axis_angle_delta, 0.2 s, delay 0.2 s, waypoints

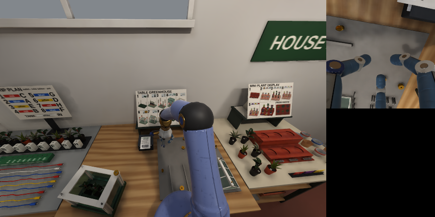R 515 82 154, 0 0 -100, 93 -36 0, 39, tips 0 -28 146, 24 14 146, -24 14 147. Base. Camera 27 143 804, 81 -8 -58, -9 -100 0

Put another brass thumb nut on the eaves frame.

position: 5.6 -8.6 -2.3; rotation: 0.03 -0.26 -0.97 1.8; gripper: 3.9; thumb: 0.0 0.0 -0.1; index: 0.0 -0.1 0.0; middle: 0.1 0.0 0.0
base: 0.0 0.0 0.0
